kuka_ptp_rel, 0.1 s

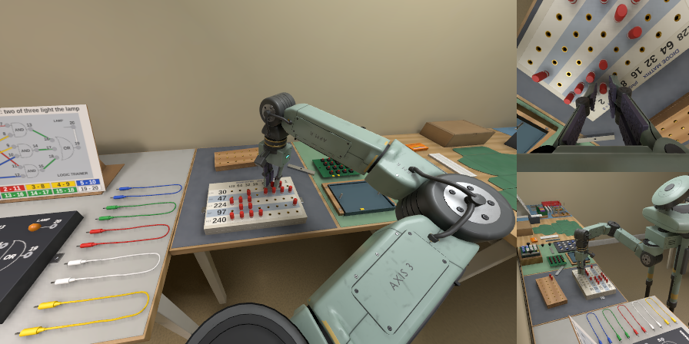R joints 72 105 -76 108 -71 98 -95, 659 -121 61, 0 0 -100, 71 70 0, 19. Torso joints 521. Base. Head -8 40. Camera 240 -12 461, 76 -11 -64, -14 -99 0

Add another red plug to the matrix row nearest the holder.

PTP_REL {A1 -0.42, A2 0.79, A3 0.87, A4 -1.35, A5 0.83, A6 0.98, A7 -0.43}
